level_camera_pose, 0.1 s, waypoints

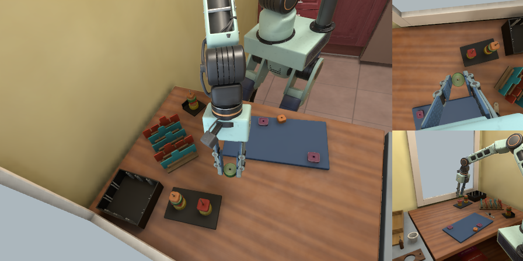R -11 525 253, -5 97 -25, -97 1 24, 35. Base. Camera 689, -15 80 59, 98 19 0
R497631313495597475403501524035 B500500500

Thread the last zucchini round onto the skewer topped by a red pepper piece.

R483631303494596474403500524032 B501499500
